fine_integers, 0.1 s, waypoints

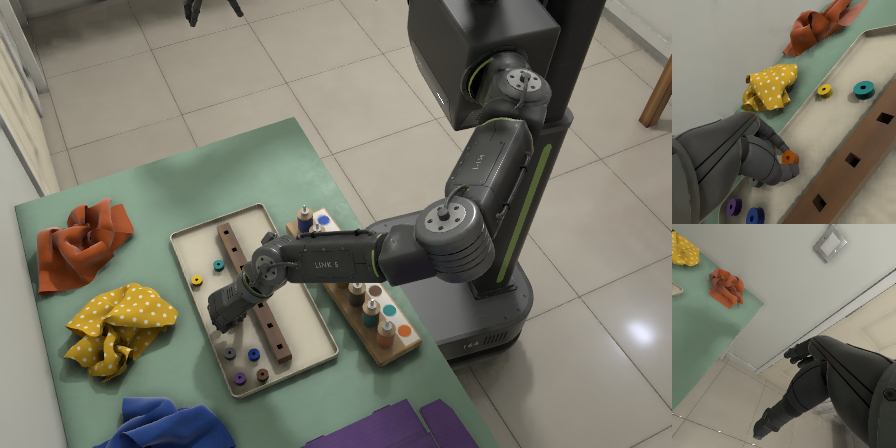R 494 -281 248, 0 0 -100, 100 0 0, 81, tips 13 -10 103, 18 89 104, 3 90 105, -11 90 102, -24 88 86. L 604 293 20, 0 0 -100, -100 8 0, 8, tips 13 -25 105, 12 -55 106, 5 -37 62, -9 -34 55, -18 -33 50. Base. Camera 594 910 1065, -18 -58 -79, -96 29 0
49403,-28134,24753,-22201,-22202,22,8060,1253,-1035,10329,1775,8899,10427,330,8962,10528,-1055,8990,10218,-2367,8784,8576,60403,29299,1970,21264,-23076,29,781,1268,-2537,10500,1247,-5484,10555,544,-3673,6217,-866,-3393,5495,-1816,-3298,5006,0,0,0

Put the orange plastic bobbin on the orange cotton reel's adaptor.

49328,-28142,24794,-22207,-22208,10,8060,1252,-1034,10329,1776,8898,10428,330,8961,10529,-1056,8989,10218,-2368,8783,8577,56503,31347,5892,21382,-23048,-52,0,1367,-4033,9987,1455,-4059,10034,544,-3673,6017,-866,-3393,5295,-1766,-3298,4856,7,14,3
